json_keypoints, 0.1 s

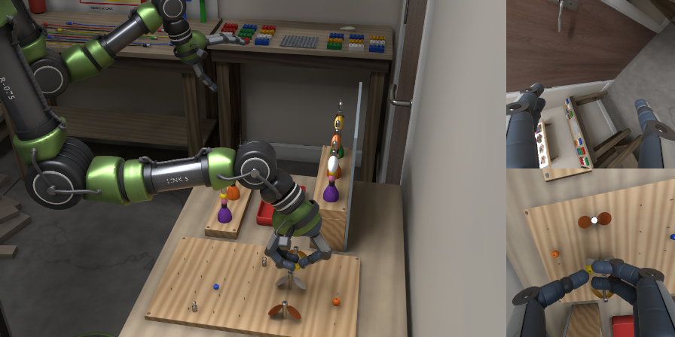R 529 -439 75, 4 -3 -100, -78 62 -5, 2, tips 0 -11 129, 12 10 131, -12 7 130. L 642 220 227, 83 0 -56, -56 0 -83, 126, tips 0 75 145, 12 -74 147, -12 -74 147. Base. Camera 126 -1176 826, 33 78 -53, 92 -40 -1
{"right": {"points": [524.4, -435.7, 194.5, 537.4, -446.1, 75.2, 520.2, -432.5, 74.2], "thumb": [0.0, -10.6, 128.7], "index": [11.5, 9.8, 130.9], "middle": [-11.5, 7.2, 129.5]}, "left": {"points": [542.3, 220.5, 294.0, 600.4, 220.4, 166.1, 682.6, 220.2, 286.9], "thumb": [0.0, 75.2, 145.4], "index": [11.5, -74.1, 146.5], "middle": [-11.5, -74.1, 146.5]}, "base": [0.0, 0.0, 0.000]}

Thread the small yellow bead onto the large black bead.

{"right": {"points": [533.2, -390.4, 238.8, 543.5, -399.2, 119.2, 527.7, -387.0, 118.6], "thumb": [0.0, -9.8, 128.4], "index": [11.5, 7.2, 129.7], "middle": [-11.5, 7.0, 129.4]}, "left": {"points": [542.5, 220.8, 294.0, 600.5, 220.6, 166.0, 682.8, 220.5, 286.7]}, "base": [0.0, 0.1, 0.000]}
